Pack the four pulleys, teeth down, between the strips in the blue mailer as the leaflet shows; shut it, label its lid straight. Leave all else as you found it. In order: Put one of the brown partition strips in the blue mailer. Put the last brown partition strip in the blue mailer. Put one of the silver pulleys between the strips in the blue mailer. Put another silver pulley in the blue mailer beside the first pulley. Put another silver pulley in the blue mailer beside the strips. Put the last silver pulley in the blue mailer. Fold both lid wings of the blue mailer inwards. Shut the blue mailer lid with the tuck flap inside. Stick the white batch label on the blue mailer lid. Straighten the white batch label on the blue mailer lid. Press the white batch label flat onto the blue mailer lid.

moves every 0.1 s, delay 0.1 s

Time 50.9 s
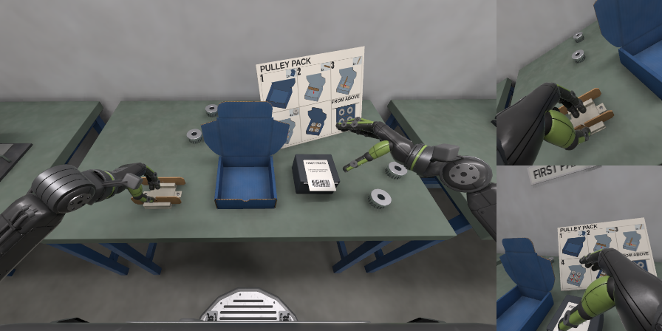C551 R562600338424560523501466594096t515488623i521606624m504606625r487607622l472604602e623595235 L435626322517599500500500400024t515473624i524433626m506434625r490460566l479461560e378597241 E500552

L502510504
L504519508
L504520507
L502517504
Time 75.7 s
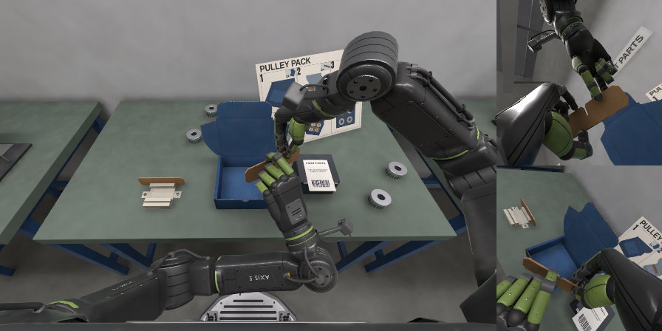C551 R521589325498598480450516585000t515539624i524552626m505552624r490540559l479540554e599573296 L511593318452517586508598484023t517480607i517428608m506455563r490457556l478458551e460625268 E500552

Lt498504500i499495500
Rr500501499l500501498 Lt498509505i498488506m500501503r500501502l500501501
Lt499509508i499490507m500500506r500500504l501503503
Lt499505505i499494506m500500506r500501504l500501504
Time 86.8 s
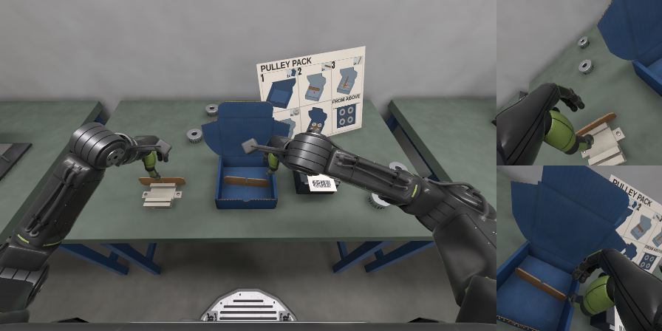C551 R516617337478597507503493600023t515528624i524566625m507567625r490540566l478539560e596592290 L439619339500600500500500400045t515483625i524425626m506422626r490459566l479461559e394607265 E500552

R537501487501492516500 L500507499t500491500i500506500m500506500
R539502487502493516500e552476444 L500507499t500497500m500506500
R541501486503494516500 L500507499t500496500
R544501485504495516500 L500506499t500497499i500503499m500504499
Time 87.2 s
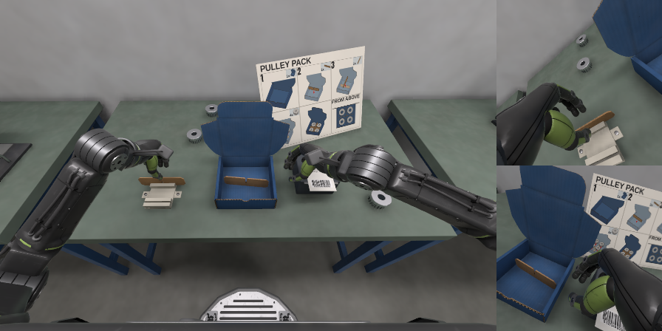C551 R532618332456590505493491599023t515528624i524566625m506567625r490540566l478539560e619587268 L439623339500600500500500400028t515475625i524433626m506432626r490459566l479461559e394608263 E500552

R546501484505496516500 L500506499t500499500i500501500m500501500
R548501484507499516500 L500505499t500499500
R547501484508501514500 L500504499
R533500487507500510500 L499503500
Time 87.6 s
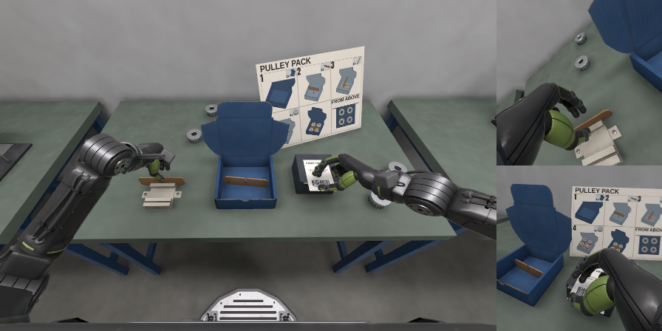C551 R551619325437577510493481598023t515528624i524566625m506567625r490540566l478539560e632568244 L439625339500600500500500400024t515473624i524434626m506433626r490459566l479461559e394609262 E500552

R518499492504500506500
R511500495503500504500
R511500495503501503500 L500500499
R512500494503501503500e500487498 L500501499e500500500
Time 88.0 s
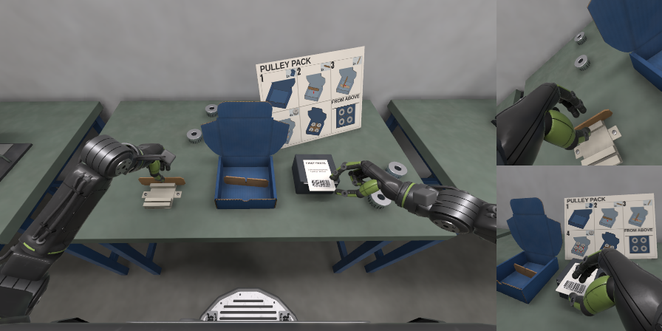C551 R560620322430570515495474596023t515528624i524566625m506567625r490540566l478539560e634558237 L439626339500600500500500400024t515473624i524434626m506433626r490459566l479461559e394610261 E500552

R512500494503501503500
R514501493503500504500 L499500499
R517500493504500505500 L499501499
R521501492505500506500
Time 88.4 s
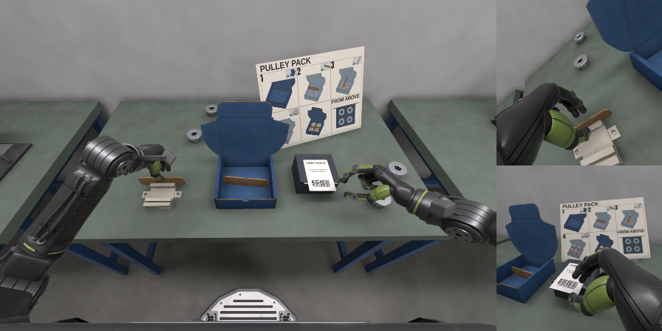C551 R566620320427565519498469595023t515528624i524566625m506567625r490540566l478539560e634552237 L439627339500600500500500400024t515473624i524434626m506433626r490459566l479461559e394610261 E500552

R516501493503500504500 L499501499
R506500496501500502500 L500500499
hold
hold
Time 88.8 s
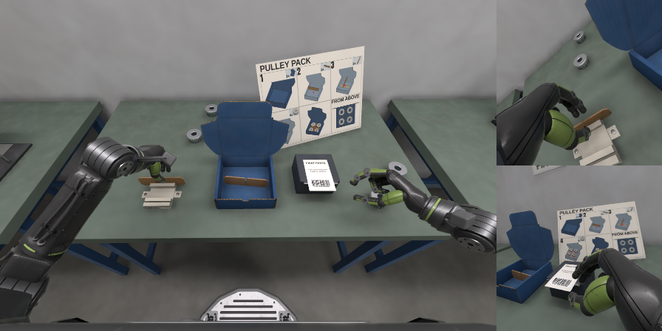C551 R571620318423560522500466594023t515528624i524566625m506567625r490540566l478539560e634549237 L439627339500600500500500400024t515473624i524434626m506433626r490459566l479461559e394610261 E500552

hold
hold
L499499499
R498499499 L498499499
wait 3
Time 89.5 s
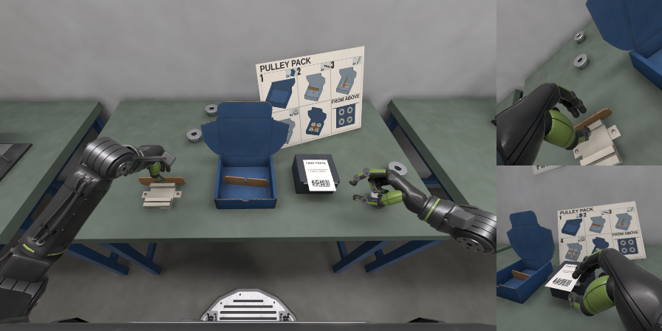C551 R571620318423560522500466594023t515528624i524566625m506567625r490540566l478539560e634550237 L438627339500600500500500400024t515473624i524434626m506433626r490459566l479461559e394610260 E500552

L499507505
L499515510
L499517508
L498515503
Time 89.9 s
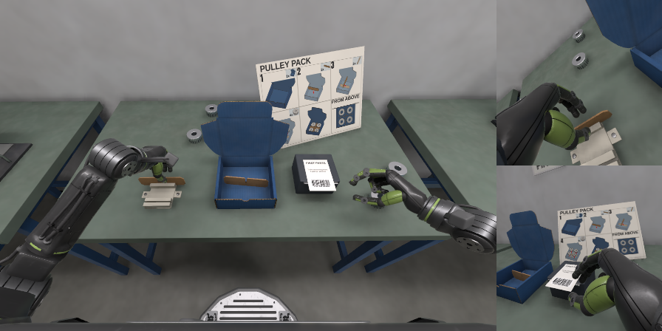C551 R571620318423560522500466594023t515528624i524566625m506567625r490540566l478539560e634550237 L438632342500600500500500400024t515473624i524434626m506433626r490459566l479461559e395611261 E500552

L499514500
L499513499
L499508499
hold
